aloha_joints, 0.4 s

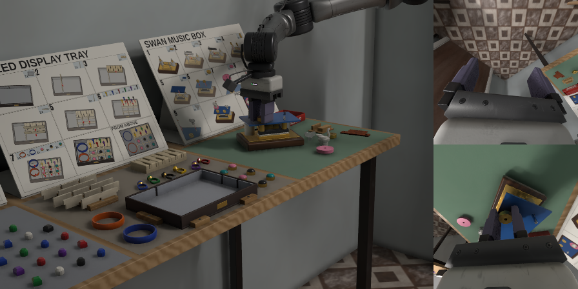R joints 44 73 -47 70 79 -84 27, 464 -656 83, 0 0 -100, -56 -83 0, 23. L joints 88 10 -83 91 88 -97 81, 496 -47 232, 0 0 -100, 0 -100 0, 94. Torso joints 369. Base. Camera 1999 -544 479, -95 -14 -29, -14 99 -3
[1.531, 0.168, -1.440, 1.583, 1.533, -1.695, 1.410, 1.00, 0.766, 1.266, -0.817, 1.215, 1.378, -1.472, 0.465, 0.25, 0.369, 0.000, 0.000, 0.000]

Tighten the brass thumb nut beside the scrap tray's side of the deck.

[1.531, 0.167, -1.440, 1.582, 1.533, -1.695, 1.409, 1.00, 0.760, 1.263, -0.806, 1.215, 1.374, -1.473, 1.316, 0.18, 0.369, 0.000, 0.000, 0.000]
